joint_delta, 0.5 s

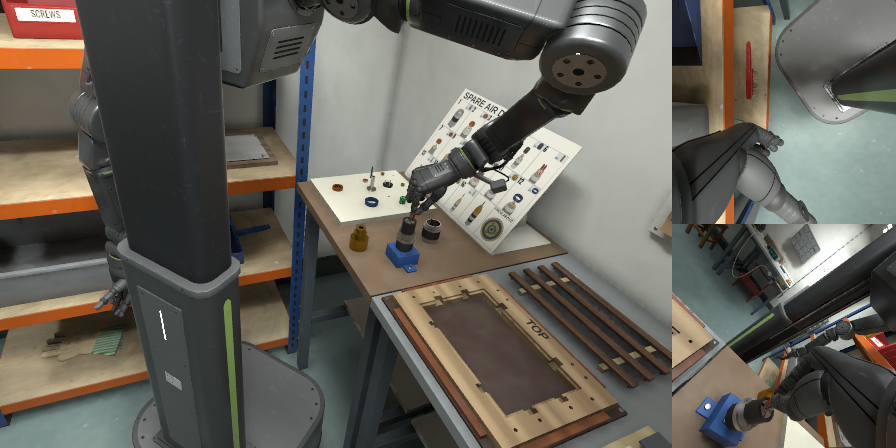R joints 35 87 -83 110 121 -60 -142, 221 -326 938, 8 25 -97, -71 69 12, 0, tips 13 33 104, 14 44 106, 6 38 55, -8 36 48, -18 34 44. L joints -25 9 -8 33 9 -25 10, -111 273 585, -81 -5 -58, -56 -18 81, 81, tips 13 10 103, 18 -89 104, 3 -90 105, -11 -90 102, -24 -88 86. Torso joints 885. Base. Camera -521 -512 1375, 75 37 -55, 49 -87 9

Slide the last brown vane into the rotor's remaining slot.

R497495498492502500494501t501507498i501492497m500500500r500500500l500500500 Lt500500500i500500500m500500500l500500500 B500500500
